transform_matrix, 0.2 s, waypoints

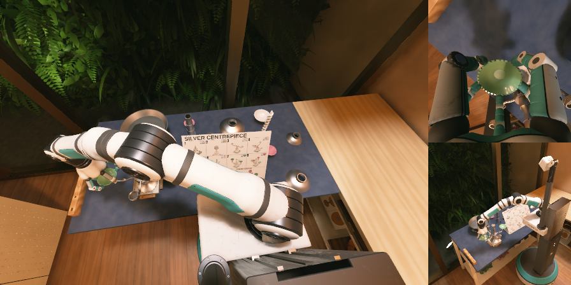R 341 626 171, -2 -3 -100, 2 -100 3, 78, tips 0 -48 146, 45 -14 146, 28 37 146, -27 38 146, -45 -14 147. Base. Camera 9 182 896, 52 -8 -85, -14 -99 0
matrix: 1.000 0.021 -0.022 0.341 0.020 -0.999 -0.026 0.626 -0.022 0.026 -0.999 0.171; gripper: 0.078; thumb: 0.000 -0.048 0.146; index: 0.045 -0.014 0.146; middle: 0.028 0.037 0.146; ring: -0.027 0.038 0.146; little: -0.045 -0.014 0.147
base: 0.000 0.000 0.000

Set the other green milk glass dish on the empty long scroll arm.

matrix: 1.000 0.021 -0.022 0.341 0.020 -0.999 -0.026 0.626 -0.022 0.025 -0.999 0.169; gripper: 0.063; thumb: 0.000 -0.044 0.146; index: 0.041 -0.014 0.146; middle: 0.026 0.034 0.145; ring: -0.026 0.035 0.145; little: -0.041 -0.013 0.147
